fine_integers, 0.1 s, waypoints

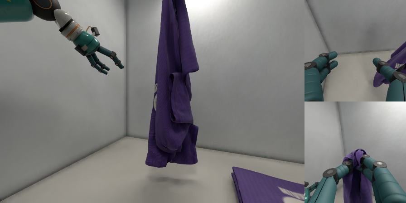R 559 0 758, 91 41 -8, 41 -91 0, 0, tips 0 -4 146, 12 4 147, -12 4 147. L 598 260 453, 82 -34 -46, -38 -93 1, 81, tips 0 49 145, 12 -48 146, -12 -48 146. Base. Head 10 0. Camera 197 16 308, 99 17 0, 17 -99 0
55867,22,75751,-20691,-4503,-19180,0,0,-405,14574,1152,428,14711,-1152,384,14714,59810,26037,45303,24768,-4820,14969,8063,0,4948,14535,1152,-4832,14644,-1151,-4818,14618,0,0,0,1734,7

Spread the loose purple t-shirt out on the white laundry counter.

56679,1180,78751,-19774,-4775,-19451,0,0,2774,12289,1152,-2246,13091,-1151,-2229,13098,57582,27170,44803,24466,-5095,15056,8547,0,5130,14533,1152,-5077,14644,-1151,-5003,14616,-108,-67,-3,1752,7
